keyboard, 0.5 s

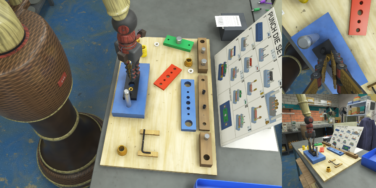R -80 815 627, 0 100 0, 81 0 -58, 10. Base. Camera 1774, -5 84 54, 100 5 0

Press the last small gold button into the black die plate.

> a5 r7 z25
